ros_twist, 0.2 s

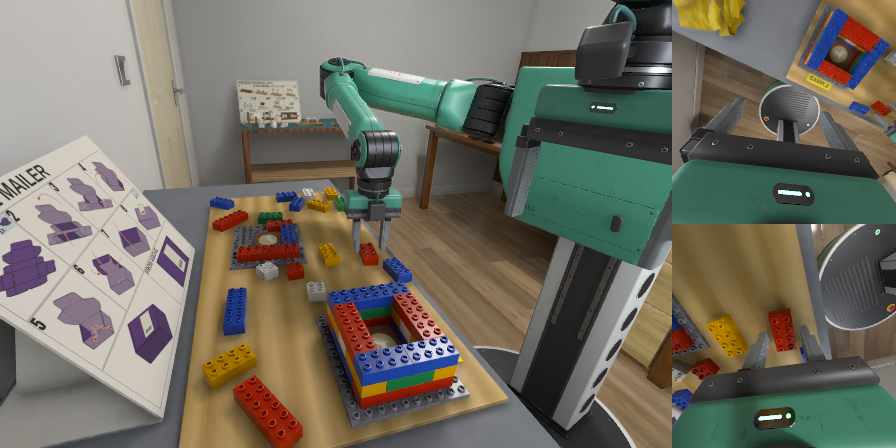R 400 -249 41, 0 0 -100, -92 39 0, 46. L 454 133 259, 0 0 -100, 0 -100 0, 110. Base. Camera 799 264 389, -47 -77 -42, -86 51 3

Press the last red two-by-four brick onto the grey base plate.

right_twist: {linear: {x: -0.002, y: 0.001, z: -0.036}, angular: {x: 0.00, y: 0.00, z: 0.00}}
right_gripper: {position: 0.006}
left_twist: {linear: {x: 0.000, y: 0.000, z: 0.000}, angular: {x: 0.00, y: 0.00, z: 0.00}}
left_gripper: {position: 0.110}
cmd_vel: {linear: {x: 0.000, y: 0.000}, angular: {z: 0.00}}
